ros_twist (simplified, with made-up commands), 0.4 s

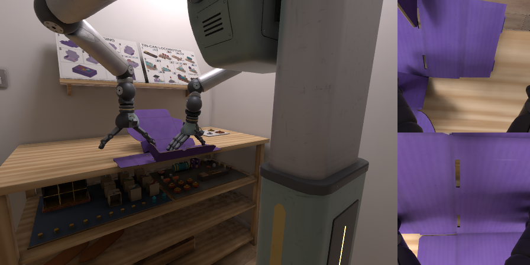R 520 -101 799, 16 4 -99, -9 100 3, 126, tips 0 -103 125, 23 103 128, 0 102 129, -23 103 128. L 545 182 849, 0 1 -100, 2 100 1, 126, tips 0 102 125, 23 -103 128, 0 -102 129, -23 -102 129. Base. Camera -278 398 1059, 80 -57 -18, -58 -82 1

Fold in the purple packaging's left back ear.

right_twist: {linear: {x: 0.000, y: -0.001, z: 0.000}, angular: {x: 0.00, y: 0.00, z: 0.00}}
right_gripper: {position: 0.126}
right_thumb: {thumb_x: 0.000, thumb_y: 0.000, thumb_z: 0.000}
right_index: {index_x: 0.000, index_y: 0.000, index_z: 0.000}
right_middle: {middle_x: 0.000, middle_y: 0.000, middle_z: 0.000}
right_ring: {ring_x: 0.000, ring_y: 0.000, ring_z: 0.000}
left_twist: {linear: {x: 0.039, y: -0.039, z: -0.024}, angular: {x: 0.09, y: 0.01, z: 0.00}}
left_gripper: {position: 0.126}
left_thumb: {thumb_x: 0.000, thumb_y: 0.000, thumb_z: 0.000}
left_index: {index_x: 0.000, index_y: 0.000, index_z: 0.000}
left_middle: {middle_x: 0.000, middle_y: 0.000, middle_z: 0.000}
left_ring: {ring_x: 0.000, ring_y: -0.002, ring_z: -0.002}
cmd_vel: {linear: {x: 0.000, y: 0.000}, angular: {z: 0.000}}
